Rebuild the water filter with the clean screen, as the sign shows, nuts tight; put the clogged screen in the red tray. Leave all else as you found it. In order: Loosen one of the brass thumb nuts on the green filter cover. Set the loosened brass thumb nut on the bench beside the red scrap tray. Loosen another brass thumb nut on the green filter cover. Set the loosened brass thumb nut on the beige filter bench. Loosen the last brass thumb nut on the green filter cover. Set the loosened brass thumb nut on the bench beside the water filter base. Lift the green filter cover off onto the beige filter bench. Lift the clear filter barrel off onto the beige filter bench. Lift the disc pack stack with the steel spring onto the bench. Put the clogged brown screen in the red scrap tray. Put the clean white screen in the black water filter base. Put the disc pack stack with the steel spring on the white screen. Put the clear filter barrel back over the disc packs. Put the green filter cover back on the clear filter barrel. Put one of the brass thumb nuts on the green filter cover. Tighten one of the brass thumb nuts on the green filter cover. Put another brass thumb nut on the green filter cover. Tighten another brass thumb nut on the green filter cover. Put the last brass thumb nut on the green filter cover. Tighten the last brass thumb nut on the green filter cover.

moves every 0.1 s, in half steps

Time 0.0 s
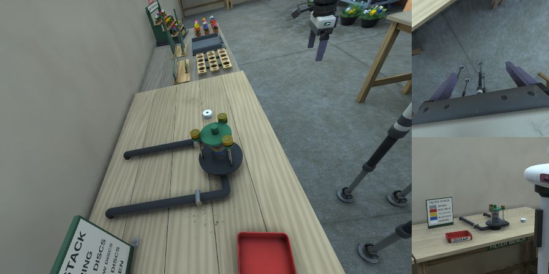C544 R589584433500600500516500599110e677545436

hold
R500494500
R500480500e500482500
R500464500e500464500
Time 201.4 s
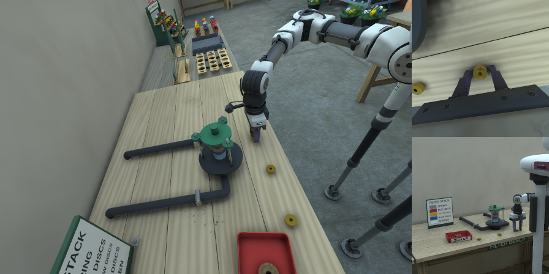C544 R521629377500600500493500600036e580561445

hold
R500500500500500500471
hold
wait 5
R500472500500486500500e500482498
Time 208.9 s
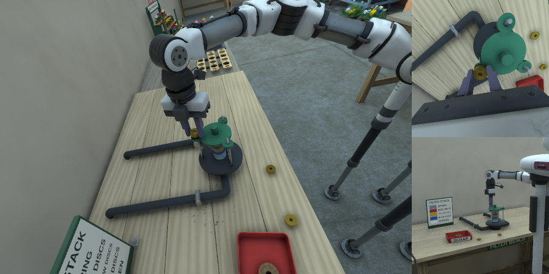C544 R473588349500600500596500471028e546536401

hold
hold
R500502500500500500510
R500502500500500500509
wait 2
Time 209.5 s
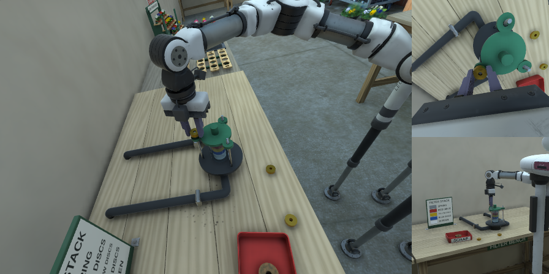C544 R473588349500600500595500470034e546536401

hold
hold
R500498500500496500500
R498498500500476500500
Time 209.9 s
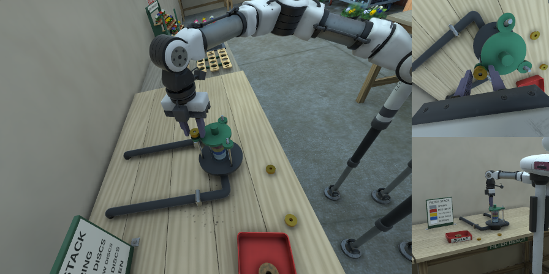C544 R473588349500600500596500471037e546536401

R498498500500454500500e500500500
R500500500500426500500
R502500500502404500500
R500500500502394500500e498512502
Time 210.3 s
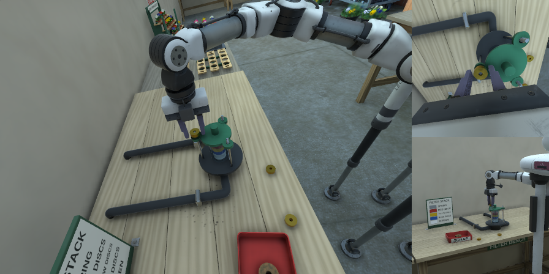C544 R473588349500600500598500522037e546538401

R498500500500392500500
R500498500500392500500
R500500500500392500500e498512504
R500500500500392500500
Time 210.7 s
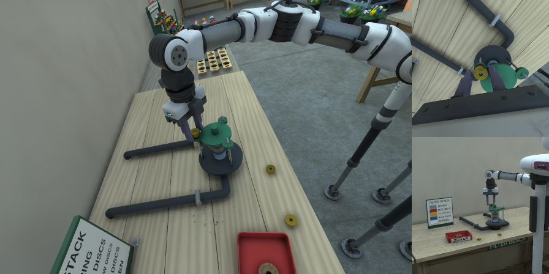C544 R473588349500600500552500586037e545541402

R500500500502392500500e500510502
R500502500502392500500
R500500500500392500500e498512502
R500500500500392500500
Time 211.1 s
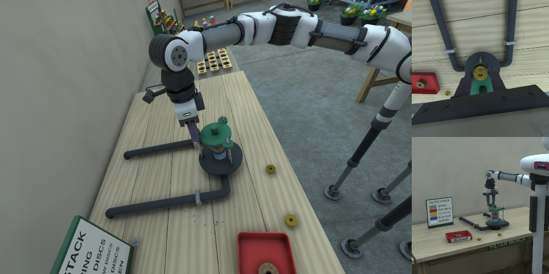C544 R473588349500600500474500597037e544544402

R500500500500392500500e498506500
R500500500502392500500
R500498500502392502500
R500500498500392500500e498508500
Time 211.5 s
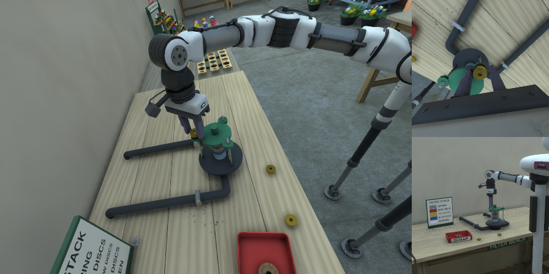C544 R473588349500600500412500548037e544546402

R500502500500392500500
R500500500502392500500e500506500
R500500502502392500500
R500498500500392500500e500502500
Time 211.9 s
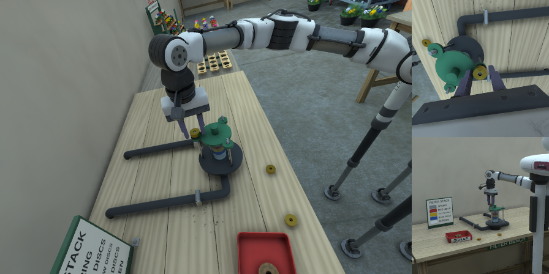C544 R473588349500600500405500470037e543548402

R500500500500392500500
R500500500502392502500
R500502500502392502500e496508500
R500500500500392500500
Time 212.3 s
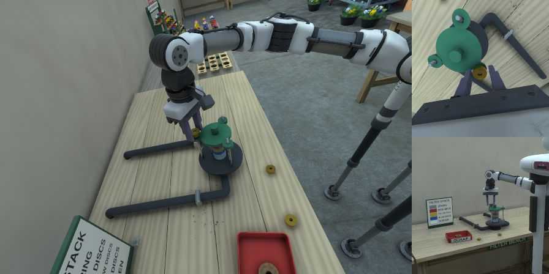C544 R473588349500600500456500410037e543549402

R500500500500396500500e502502502
R500500500500414500500
R500500502502438500463
R500500500502468500500
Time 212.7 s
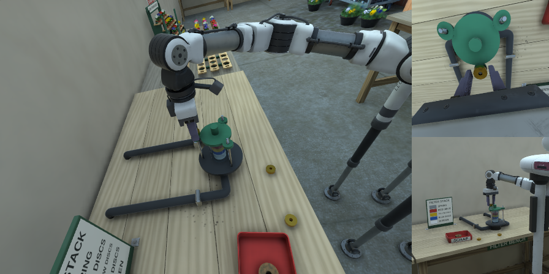C544 R473588349500600500518500402037e543550402

R500500500500490500500
hold
R500500500500504500500
R500500500500522500500
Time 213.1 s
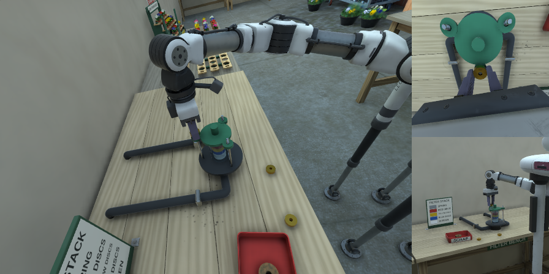C544 R473588349500600501521501402028e543550402

R500500500498546500500e502496502
R500500500498576500500
R500500500498596500500e500494500
R500500500498606500500
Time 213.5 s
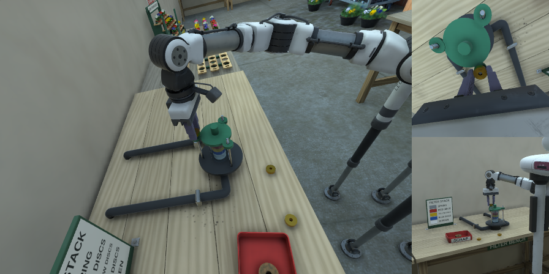C544 R473588349500600501471501404028e543549402

R500500500498608500500e500494500
R500500500498608500500
R500500498498608500500e504492502
R498500498498608500500
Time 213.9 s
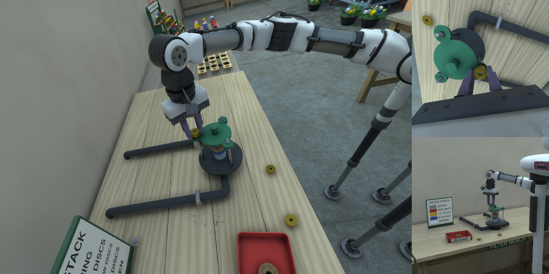C544 R473588349501600500411501455028e543548402

R498500498498608502500e504490502
R498500498498608502500
R498500498498608502500e504490502
R498500498498608502500
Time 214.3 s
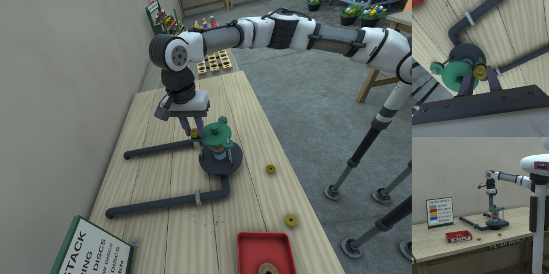C544 R473588349501600500406500533028e544546402

R498500498498608500500e502490500
R498500498498608500500
R498500498498608502500e504490502
R496500498500608500500
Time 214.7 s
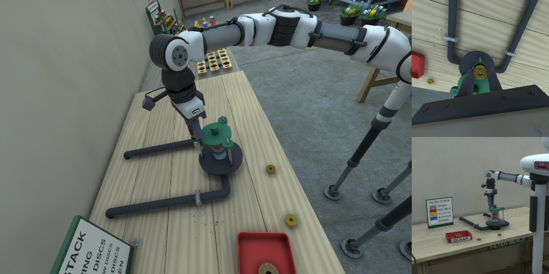C544 R473588349500600500459500591028e544544402

R496500500498608500500e504486498
R496500500498608502500
R496500500500608502500
R496500500500608502500e504488498
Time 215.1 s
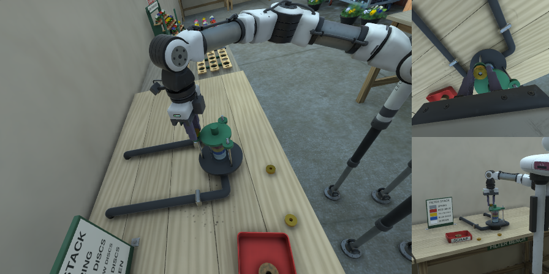C544 R473588349501600500537500593028e545542402

R498500500500608502500
R498500500500608502500e504484498
R498500500500608502500
R498500500500608502500e504484498
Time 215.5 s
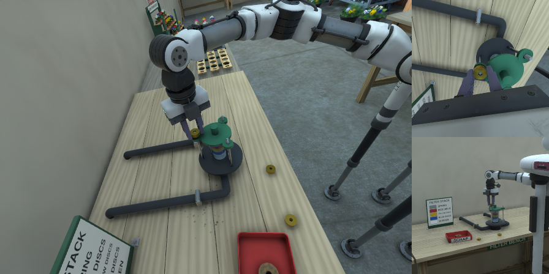C544 R473588349500600500592500538028e545539401

R498500500500606502500
R498500502500586502500e504486498
R498500502500562502500
R498500502500534502500
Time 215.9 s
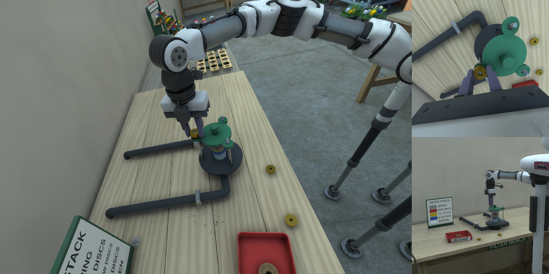C544 R473588349500600500597500475028e546537401

hold
hold
R500500500500500502510
R500500500500500502509
hold
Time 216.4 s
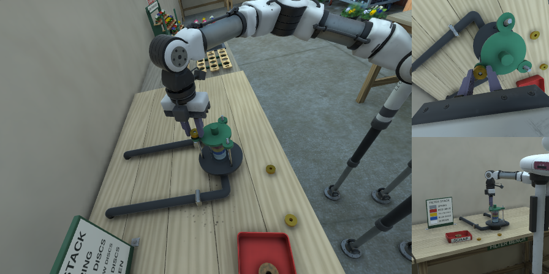C544 R473588349500600500595500470028e546537401

hold
hold
hold
R498500500500496500500
